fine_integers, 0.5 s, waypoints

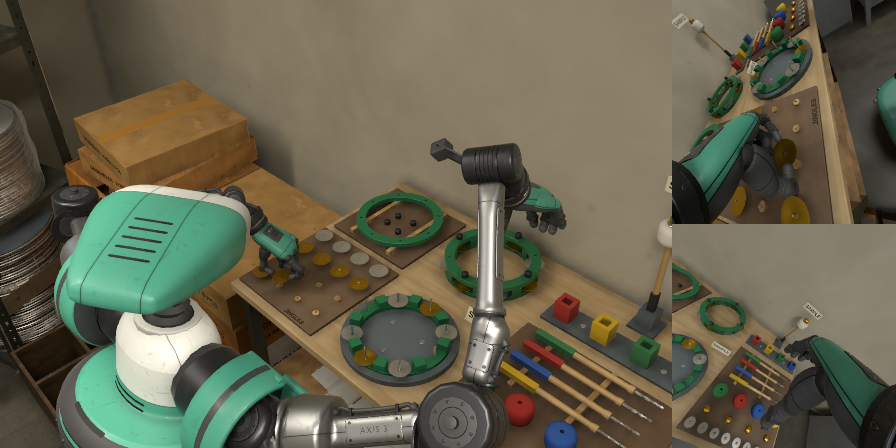R 535 -306 418, 0 0 -100, 100 0 0, 96, tips 15 -12 123, 21 106 124, 4 106 125, -13 107 122, -28 104 102. L 466 253 45, 1 1 -100, -41 91 1, 23, tips 17 -21 107, 16 -73 108, 6 -43 69, -10 -41 61, -22 -40 55. Base. Camera -223 -769 1107, 52 61 -60, 73 -68 -6
53516,-30614,41766,22203,22218,34,9600,1497,-1203,12307,2111,10564,12424,395,10632,12533,-1254,10668,12163,-2814,10436,10223,46616,25319,4527,-6624,30602,145,2258,1678,-2069,10694,1645,-7311,10783,631,-4343,6852,-1039,-4139,6101,-2185,-4045,5538,0,0,0

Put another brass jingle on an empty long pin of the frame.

53541,-30656,41737,22205,22220,35,9600,1492,-1200,12307,2113,10562,12425,393,10631,12533,-1256,10666,12164,-2815,10434,10224,49941,6755,6354,-6612,30608,58,1903,1705,-2296,10649,1653,-7128,10735,629,-4344,6842,-1055,-4166,6091,-2153,-4044,5537,2,3,0
